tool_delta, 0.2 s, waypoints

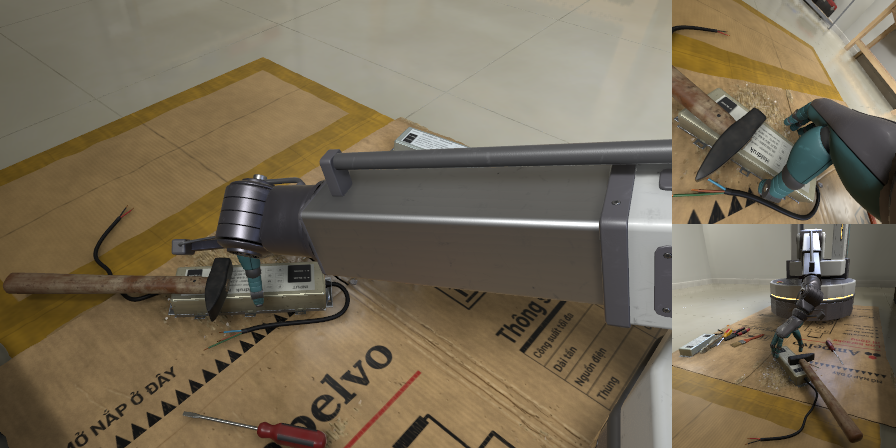R -115 589 531, 0 100 -1, -7 1 100, 90, tips 15 -5 122, 21 99 120, 4 101 123, -13 101 120, -28 98 100. Camera 655, 0 68 73, 100 0 0

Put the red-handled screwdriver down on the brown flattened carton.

R499500511500500500501t500500500i500500500m500500500r500500500l500500500
